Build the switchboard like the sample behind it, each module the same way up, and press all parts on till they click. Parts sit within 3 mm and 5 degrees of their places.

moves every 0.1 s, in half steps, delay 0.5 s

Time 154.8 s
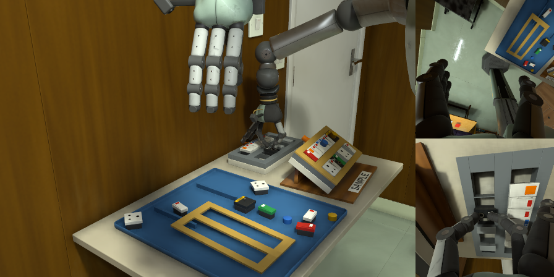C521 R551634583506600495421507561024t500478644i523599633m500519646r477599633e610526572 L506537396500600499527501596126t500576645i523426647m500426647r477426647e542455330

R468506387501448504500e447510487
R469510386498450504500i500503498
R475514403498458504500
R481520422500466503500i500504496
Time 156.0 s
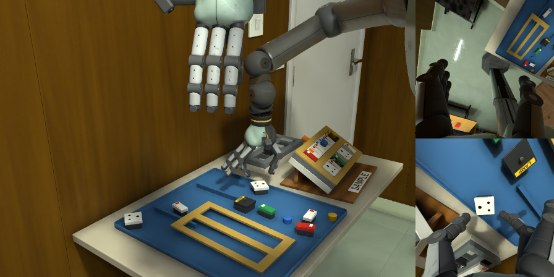C521 R536636527500600499402500482053t500464645i523602630m500535647r477603629e590532565 L506537395500600499528500596126t500576645i523426647m500426647r477426647e542455329

hold
hold
R501498501
hold
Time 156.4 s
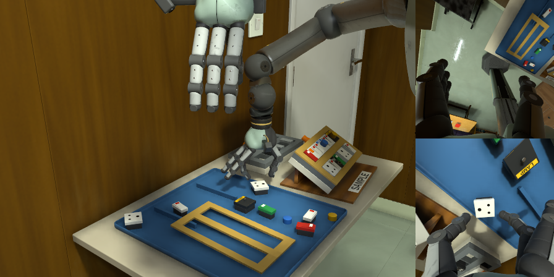C521 R536637528500600499402499482053t500464645i523602629m500535647r477603629e591532565 L506537396500600499527500596126t500576645i523426647m500426647r477426647e542455329

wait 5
R503512497500498500500
R503524497
R503530497
R503528497
R503520497
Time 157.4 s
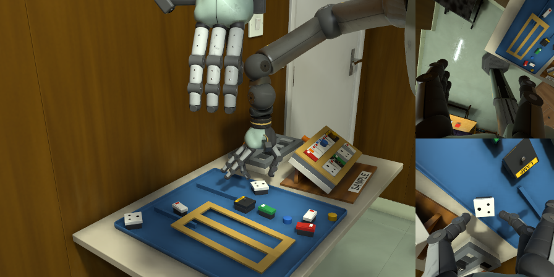C521 R536636528499600499402499482053t500464645i523602629m500535647r477603629e591532565 L506537396500600499528500596126t500576645i523426647m500426647r477426647e542455329

R503512497
hold
hold
hold
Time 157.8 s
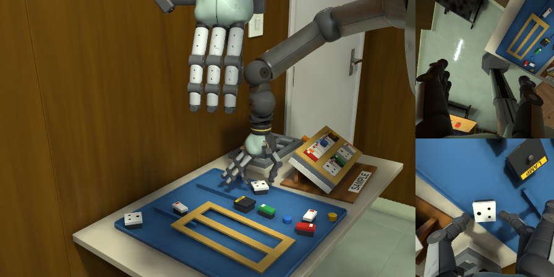C521 R536642528500600499402500481053t500464645i523602629m500535647r477603629e590535564 L506537396500600499528500596126t500576645i523426647m500426647r477426647e542455329

Rt500503500m500496500
Rt500505500m500495500
Rm500495500
Rt500505500m500494500
Rt500505500
Rt500502500m500497499
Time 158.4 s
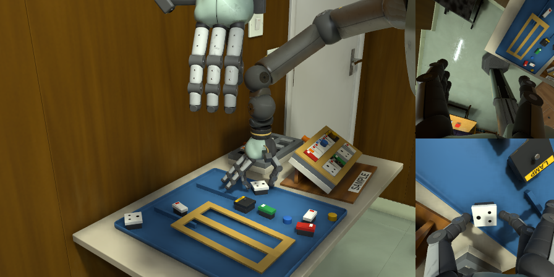C521 R536644527500600499402499481053t500464645i523602629m500534647r477603629e590536564 L506537396500600499528500596126t500576645i523426647m500426647r477426647e542455329

Rt500508498i500497503m500486496r500498502
Rt500515496i500494505m500476492r500495504
Rt500520494m500471489r500493506
Ri500494505r500494505
R501492499t500521493i500494505m500471489r500494505
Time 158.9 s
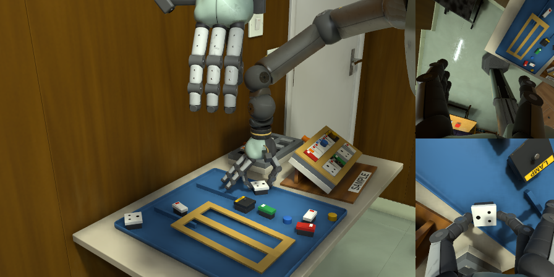C521 R536644527500600499402499481042t500469645i523602629m500529647r477603629e590536564 L506537396500600499527500596126t500576645i523426647m500426647r477426647e542455329

R501478499t500520494i500493505r500494505
R503460503500494500500i500494504r500494504
R504444510500484500500
R505442523500468500500i500495503r500496502e512464513
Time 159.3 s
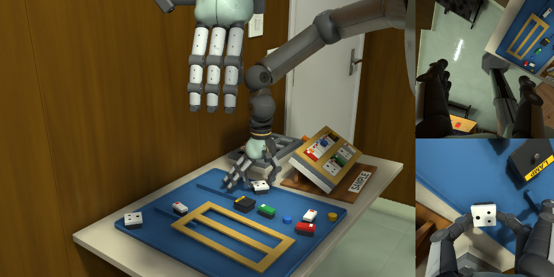C521 R536644527500600499402499481039t500470645i523597634m500526646r477598633e590536564 L506537396500600499528500596126t500576645i523426647m500426647r477426647e542455329

R509456536500450500500i500495503r500495503e518468513
R510470543500438500500i500495503r500494503e519472512
R510480543500436500500i500496502r500494503
R509484544500436500500
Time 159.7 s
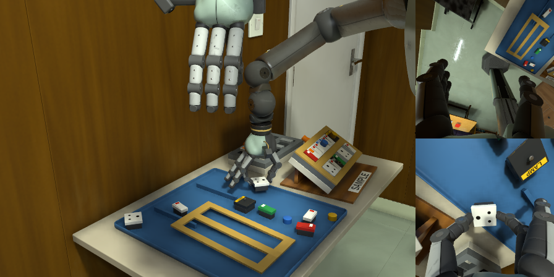C521 R536638528500600499403499478039t500470645i523590639m500527646r477590639e591532566 L506537396500600499528500596126t500576645i523426647m500426647r477426647e542455329

R510488543501436499500i500498501r500496502
R510490543500436500500i500497501r500496502
R510490543500438500500
R510492543501436501500
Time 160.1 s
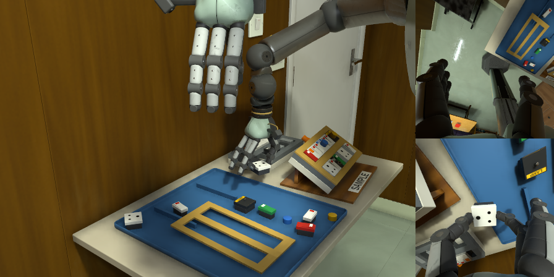C521 R537630536499600499418499442039t500470645i523585642m500527646r477584642e596526569 L506537396500600499528500596126t500576645i523426647m500426647r477426647e542455329

R509494544501436501500i500497501r500498500
R510496543500436500500
R510496543500436500500e508486503
R509496544500436500500
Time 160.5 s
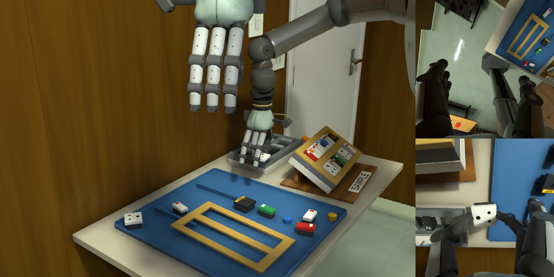C521 R539628546500600499455499411039t500470645i523581644m500527646r477580644e601523570 L506537396500600499528500596126t500576645i523426647m500426647r477426647e542455329

R507498543501436501500
R510502540501436501500
R510502543500436500500
R509502538500440500500
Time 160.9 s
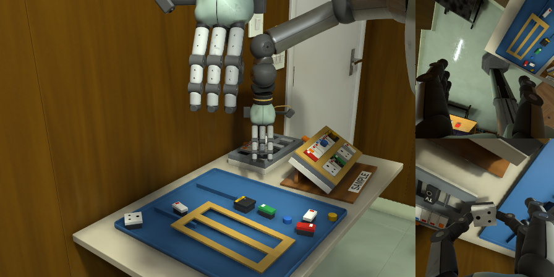C521 R541627556500600499503499400039t500470645i523578645m500527646r477577645e605521571 L506537396500600499528501596126t500576645i523426647m500426647r477426647e542455329

R506506533501448501500
R505510523501464501500
R504512513500478500500
R501512504500488500500
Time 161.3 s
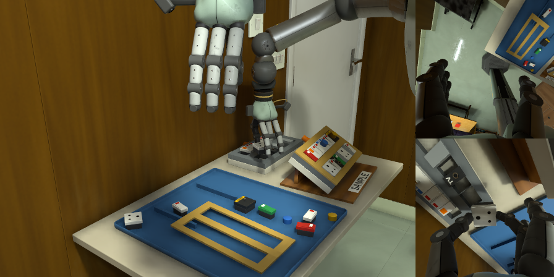C521 R542627566500600499549500413039t500470645i523578645m500527646r477577645e607520572 L506537396500600499528501596126t500576645i523426647m500426647r477426647e542455329

R501508499
hold
hold
hold
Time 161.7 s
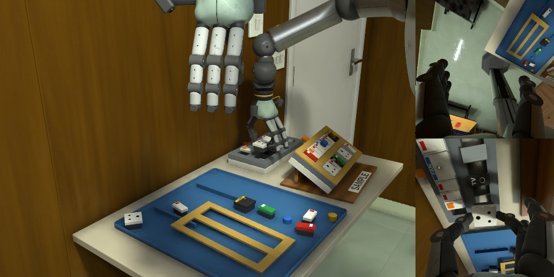C521 R544629573500600499575500434039t500470645i523578645m500527646r477577645e607520572 L506537396500600499528501596126t500576645i523426647m500426647r477426647e542455329

hold
hold
R503498497
hold
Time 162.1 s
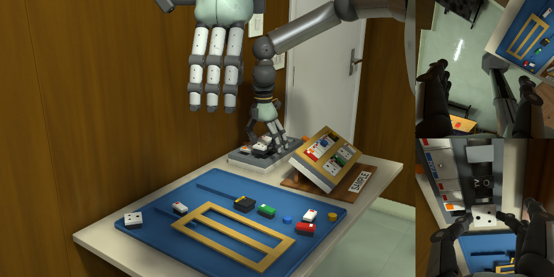C521 R543631573500600499578500437039t500470645i523578645m500527646r477577645e607521572 L506537396500600499528501596126t500576645i523426647m500426647r477426647e542455329

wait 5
R501506499
R501514499
R501516499
R501512499
R501510499
R501508499
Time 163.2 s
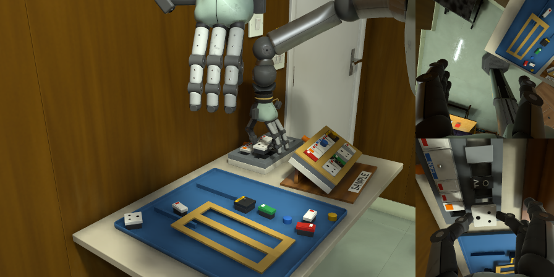C521 R544632573500600499577500437039t500470645i523578645m500527646r477577645e607521572 L506537396500600499528501596126t500576645i523426647m500426647r477426647e542455329

R503508497
R503508497
R501508499
R501504499
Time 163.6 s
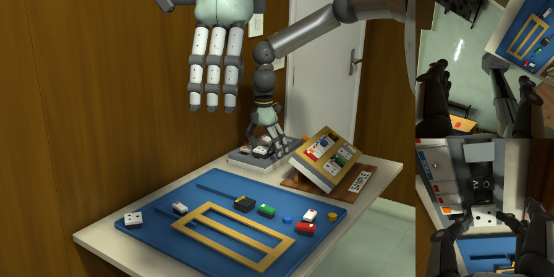C521 R544635573500600499577500437039t500470645i523578645m500527646r477577645e606522571 L506537396500600499528501596126t500576645i523426647m500426647r477426647e542455329

R501502499
hold
hold
hold
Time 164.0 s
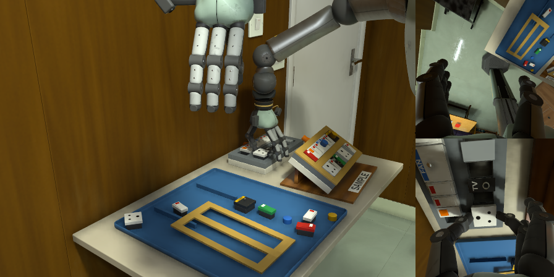C521 R544638573500600500577500437039t500470645i523578645m500527646r477577645e605523571 L506537396500600499528501596126t500576645i523426647m500426647r477426647e542455329

Rt500510497m500485496
R500500497t500501500m500499500
Rt500499500m500501500
R503498497
R503496497t500499500
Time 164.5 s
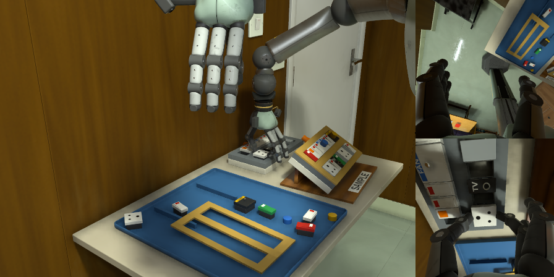C521 R544638573500600499577500437039t500470645i523578645m500527646r477577645e605524571 L506537396500600499528501596126t500576645i523426647m500426647r477426647e542455329

R501494499t500499500i500502499m500500499r500502499
R501488499t500497500i500503499m500503500r500503499e494488500
R501482499t500496500m500504500e496490501
R500480497t500497500i500503498m500503500r500503499e499496501
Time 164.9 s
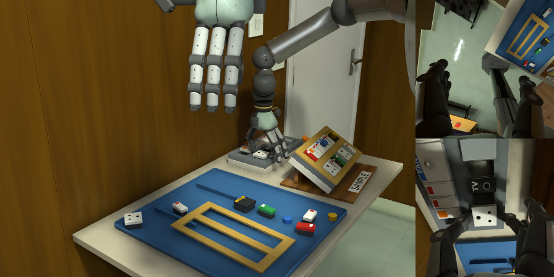C521 R544638573500600499577500437043t500469645i523578645m500529647r477577645e605524571 L506537396500600499528501596126t500576645i523426647m500426647r477426647e542455329

R503482497t500499500i500512493r500511494e499498501
R501488499i500514492r500517490e494496500
Ri500513492r500516490
Ri500511492r500512491
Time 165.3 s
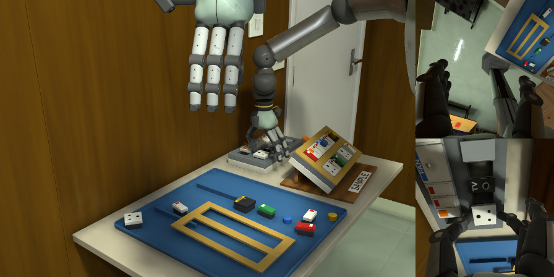C521 R544637573500600499577500437047t500467645i523580644m500531646r477580644e605522571 L506537396500600499528501596126t500576645i523426647m500426647r477426647e542455329

Ri500509493r500507494
Rt500501500m500499500r500505496
Rt500505500i500503497m500495500
Rt500508500i500501499m500492500
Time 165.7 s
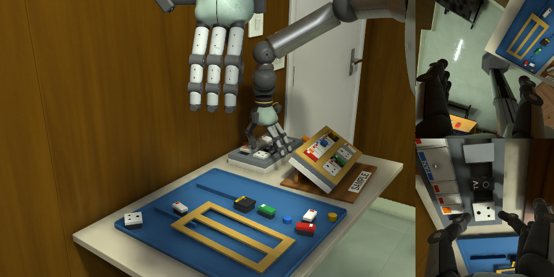C521 R544634573500600500577500437050t500465645i523593637m500533646r477595635e605521572 L506537396500600499528501596126t500576645i523426647m500426647r477426647e542455329

Rt500511500m500489500
R500498497t500512500m500489500
Rt500501500m500499500
Rt500504499i500501499m500493498r500498501
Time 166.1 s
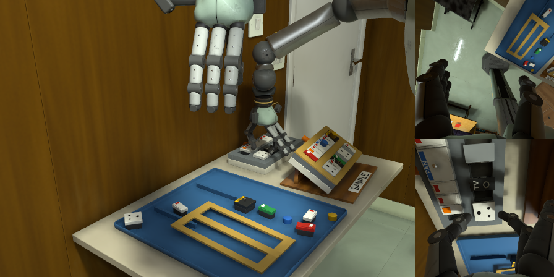C521 R544635573500600499577500437048t500466645i523602630m500532646r477603629e605521571 L506537396500600499527501596126t500576645i523426647m500426647r477426647e542455329

Rt500502500i500502498m500498500r500499500
Rt500505500m500496500r500501499
Rm500498501
Rt500501500m500499500r500501500
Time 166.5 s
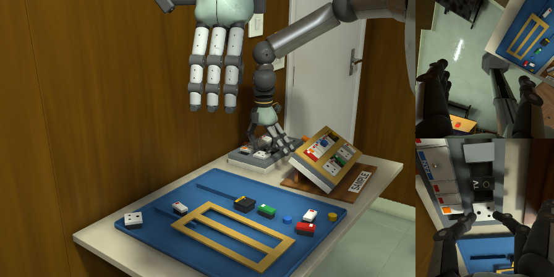C521 R544635573500600499577500437026t500477645i523601631m500521646r477603629e605521571 L506537396500600499528501596126t500576645i523426647m500426647r477426647e542455329

Rt500504499i500501499m500493498r500497503
R502500496t500499500i500503498m500501500r500499501
R502508496t500503499i500502498m500496499
R501516499t500500501i500503497m500502501r500501499
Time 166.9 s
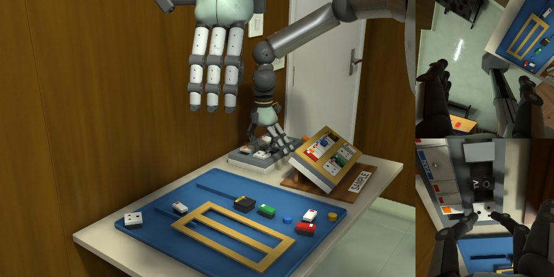C521 R544635573500600499577500437020t500480645i523600631m500518646r477603629e605521571 L506537396500600499528501596126t500576645i523426647m500426647r477426647e542455329

R501520499t500501500i500501499m500499500
R503522497500498500500t500503499i500497502m500494498r500499501
R503526497t500506498i500494505m500489497r500495504
R503526497i500494505r500493506
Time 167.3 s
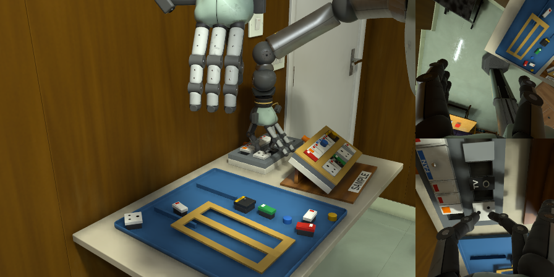C521 R544635573500600499577500437017t500481644i523601631m500515646r477602630e605522571 L506537396500600499528501596126t500576645i523426647m500426647r477426647e542455329

Ri500494505r500493506
Rt500503501i500494505m500497499r500494505
Rt500500502i500493505m500501500r500495504
Rt500499503i500493504m500504502
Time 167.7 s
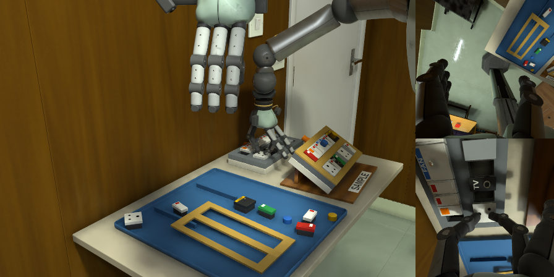C521 R543637574499600501578501437008t500485642i523599632m500511644r477600632e604523571 L506537395500600500528500596126t500576645i523426647m500426647r477426647e542455330

R510518490t500497503i500496503m500505502r500499501
R500500489497494497500t500492504i500502499m500510503r500503498
R488480484499486496500t500483504i500510493m500521504r500508494
R468470469497474497500t500477503i500511491m500525503
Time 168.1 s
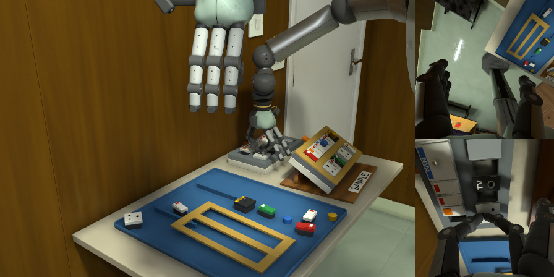C521 R542637574498600501578502437000t500488640i523592638m500505642r477592638e604523571 L506537396500600499528500596126t500576645i523426647m500426647r477426647e542455330

R458468452499460499500i500510492m500520501
R454476434501448499500i500507494m500512500r500504496
R451482419501440499500t500494500i500506494r500504496
R456488412499438499500i500503497
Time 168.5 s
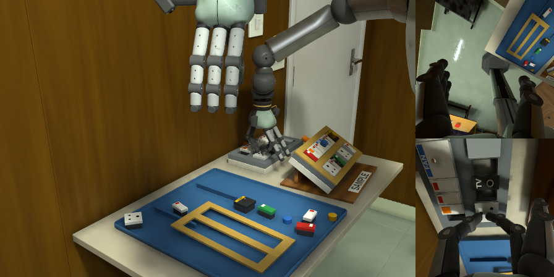C521 R541636573500600501581501441015t500482644i523592638m500515645r477593637e603522571 L506537396500600499527501596126t500576645i523426647m500426647r477426647e542455329

R463492408499438499500i500503497r500502498e438490476
R467494401500438500500i500503498
R476496399500440500500
R483500392500438500500i500503497
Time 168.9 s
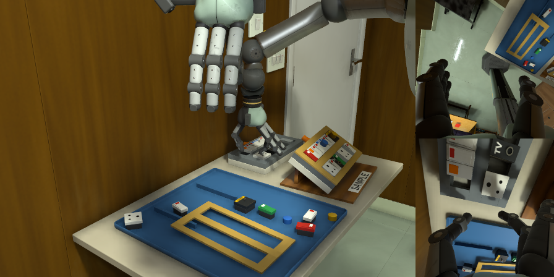C521 R531631559500600501597500475052t500465645i523600632m500534646r477598634e593521568 L506537396500600499527501596126t500576645i523426647m500426647r477426647e542455329

R489502392500442500500
R496506391501444499500i500501499
R500510392501446499500
R503512410500456500500e447504459
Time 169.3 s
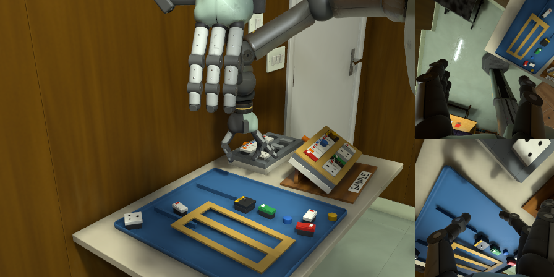C521 R524630538501600500598499522054t500464645i523601631m500535646r477596635e581519562 L506537396500600499527501596126t500576645i523426647m500426647r477426647e542455329

R508514427499466499500
R507516452500478500500
R505518476500490500500
R503514492
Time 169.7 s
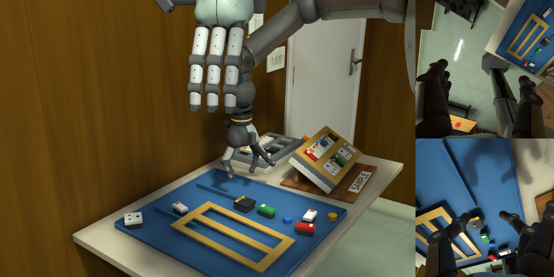C521 R522632514501600502579498561054t500464645i523603629m500535646r477596635e568521554 L506537395500600499527501596126t500576645i523426647m500426647r477426647e542455329

R501506499
R501502501499500501500
hold
hold
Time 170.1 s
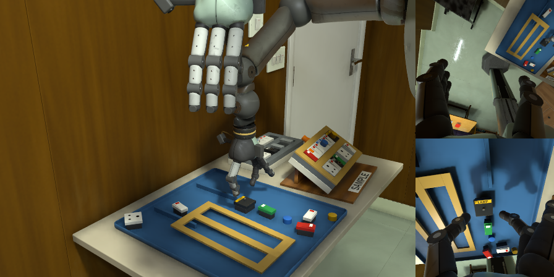C521 R523635503501600502567497574054t500464645i523603629m500535646r477596635e562522548 L506537395500600500528500596126t500576645i523426647m500426647r477426647e542455329

hold
hold
hold
R503498503
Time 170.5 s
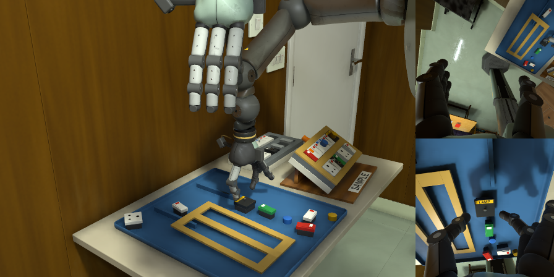C521 R523636502501600502566498575054t500464645i523603629m500535646r477596635e562523548 L506537395500600499528500596126t500576645i523426647m500426647r477426647e542455329

hold
hold
hold
hold
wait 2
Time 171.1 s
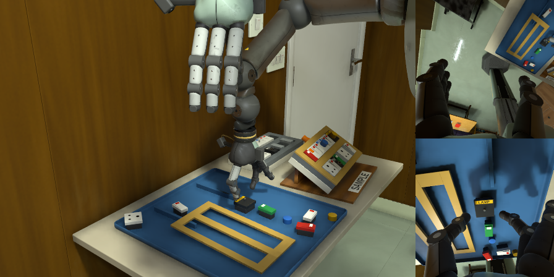C521 R523636503501600502567498575054t500464645i523603629m500535646r477596635e562523548 L506537395500600499527500596126t500576645i523426647m500426647r477426647e542455329

R501508499
R501518499
R501524499
R500526500
R501524499
R501516501
R503510500
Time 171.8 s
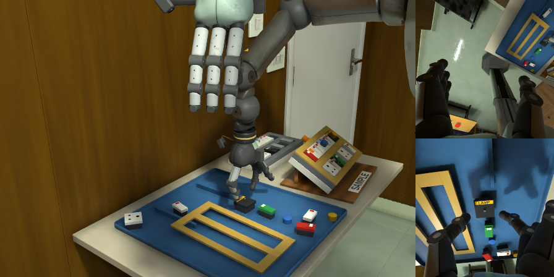C521 R523638503501600502567498575054t500464645i523603629m500535646r477596635e562524548 L506537395500600499528500596126t500576645i523426647m500426647r477426647e542455329

R503506500
hold
hold
hold
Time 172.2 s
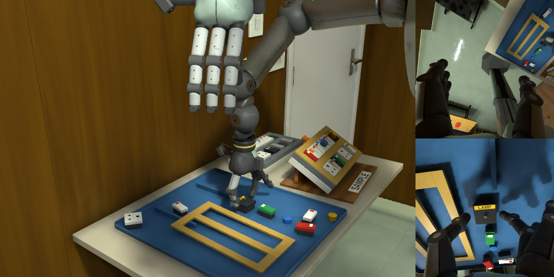C521 R523643503501600502567498575054t500464645i523603629m500535646r477596635e561527547 L506537395500600499528500596126t500576645i523426647m500426647r477426647e542455329

Rt500503500m500497500r500507494
Rt500505500m500495500
hold
Rt500505500m500495500
Rt500505500m500495500
Rt500502500m500499500
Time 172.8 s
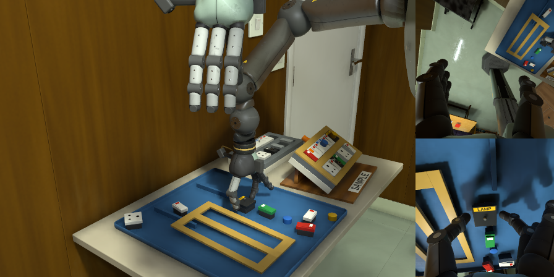C521 R523644503501600502567498575054t500464645i523603629m500535646r477596635e561528546 L506537395500600499528500596126t500576645i523426647m500426647r477426647e542455329

Rt500505499i500498501m500492498r500501499
Rt500512497i500494505m500480494r500498501
Rt500519494i500494505m500471489r500495504
Rt500519494i500494505m500473490r500494505
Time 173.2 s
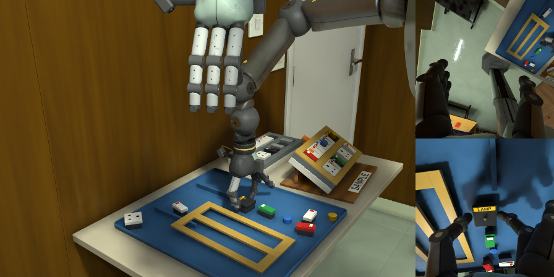C521 R523644503501600502567498575044t500468645i523603629m500530647r477601631e561528546 L506537395500600499528500596126t500576645i523426647m500426647r477426647e542455329

R501492499t500521493i500494505m500472490r500495504
R501478499t500520494i500493505r500496502
R510466507i500493504r500497502
R523460522i500493504r500498501
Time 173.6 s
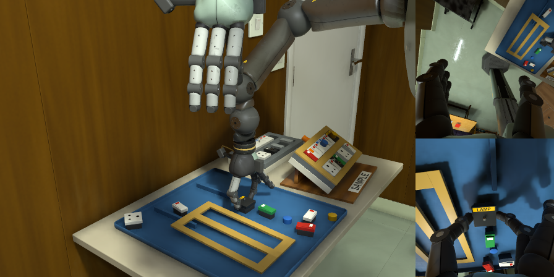C521 R523644503501600502567498575039t500470645i523598633m500527646r477596635e561528546 L506537395500600499528500596126t500576645i523426647m500426647r477426647e542455329

R534470539499502501500i500493504r500495503
R542490548i500493504
R537508542499500501500i500493504r500495503
R519520523i500493503r500496502
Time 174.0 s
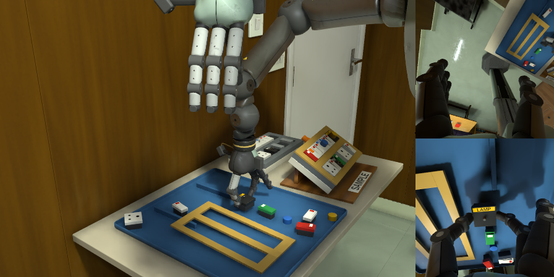C521 R523640503501600502567498575038t500471644i523590638m500527646r477590639e562525548 L506537395500600499528500596126t500576645i523426647m500426647r477426647e542455329

R508522509
R501512499500500500500
Rr500498501
hold
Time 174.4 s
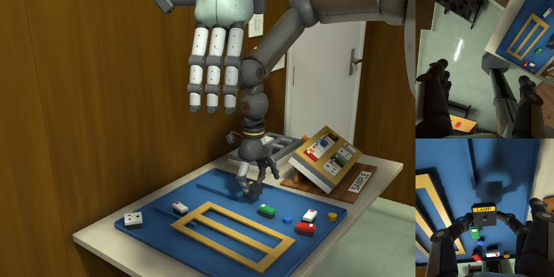C521 R531638512500600501567500574038t500471644i523582643m500527646r477585642e571523556 L506537396500600499528500596126t500576645i523426647m500426647r477426647e542455329

R503498500
hold
hold
R503502500
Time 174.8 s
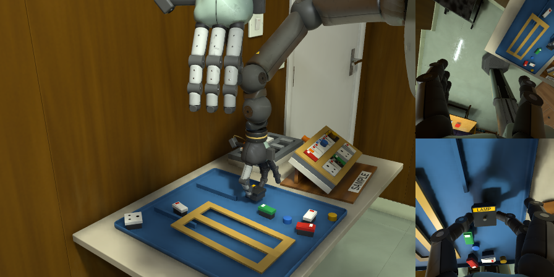C521 R531641513500600500567500574038t500471644i523577645m500527646r477582643e572525557 L506537395500600499528500596126t500576645i523426647m500426647r477426647e542455329

R501506499
R501508499
R501508499
R503510500
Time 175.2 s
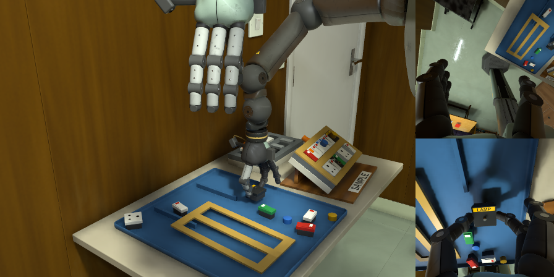C521 R532641513500600500567500574038t500471644i523577645m500527646r477581644e572525557 L506537396500600499528500596126t500576645i523426647m500426647r477426647e542455329

R503508500
R501506499
R501504499
R501502499
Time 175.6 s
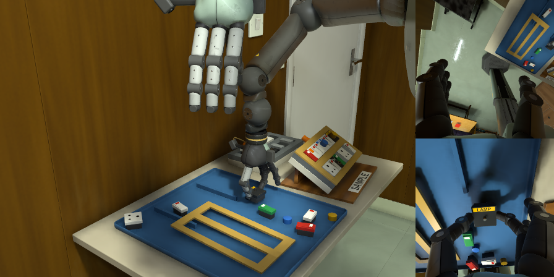C521 R531643513500600501567500574038t500471644i523577645m500527646r477581644e572526556 L506537395500600499528500596126t500576645i523426647m500426647r477426647e542455329

hold
hold
Rt500513497m500481495r500499500
R503498500t500503499m500495499r500499500
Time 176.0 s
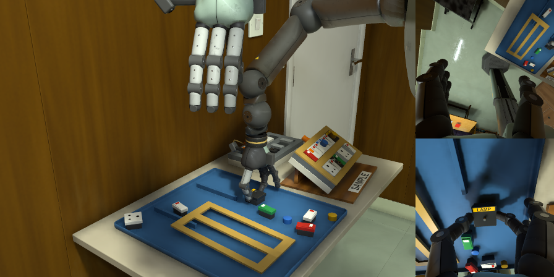C521 R532645513500600500567500574038t500471644i523577645m500527646r477581644e571527556 L506537396500600499528500596126t500576645i523426647m500426647r477426647e542455329

Rt500499500m500501500r500501500
Rr500501500
Rt500499500
R503496500m500501500
R501492499t500497500i500502499m500503500r500501499
R501486499t500494500i500511495m500506500r500509494
R501478499t500495500i500517491r500515490
R503472500i500514492
R503470500t500499500i500513491r500512491e500476503
